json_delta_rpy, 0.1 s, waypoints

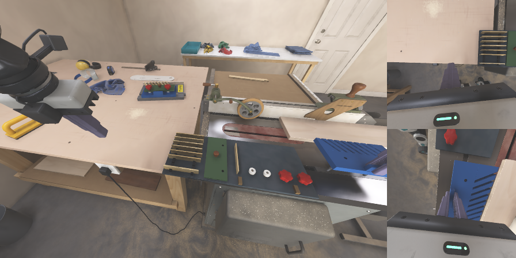R 350 -552 1019, -1 1 -100, 99 -17 -1, 13. L 408 259 1114, 31 0 -95, 0 -100 0, 0. Base. Head 0 44. Camera 152 -1 1372, 72 0 -69, 0 -100 0

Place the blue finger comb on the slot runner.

{"right": {"position": {"x": -0.3, "y": -2.2, "z": -9.0}, "rotation": {"roll": -0.3, "pitch": -0.5, "yaw": 0.2}, "grip": 0.00}, "left": {"position": {"x": 0.0, "y": 0.9, "z": -0.3}, "rotation": {"roll": 0.2, "pitch": 0.1, "yaw": 0.2}}, "base": {"forward": -0.1, "left": 0.0, "turn_left": 0.0}, "head": {"pan": 0.9, "tilt": -0.2}}
